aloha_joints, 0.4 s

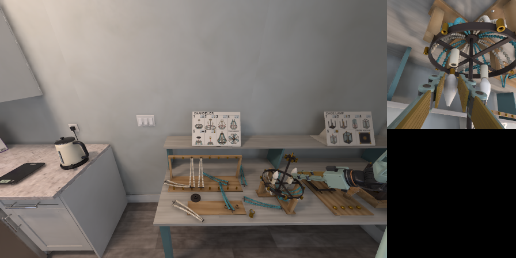R joints 54 53 97 74 56 -144, 746 -530 211, 70 40 -59, -51 86 -1, 31. Torso joints 166. Base. Camera 72 209 881, 91 -1 -42, -1 -100 0
[0.946, 0.934, 1.689, 1.299, 0.985, -2.519, 0.17, 0.166, 0.000, 0.000, 0.000]

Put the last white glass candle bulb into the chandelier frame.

[0.946, 0.941, 1.690, 1.304, 0.983, -2.528, 0.15, 0.166, 0.000, 0.000, 0.000]
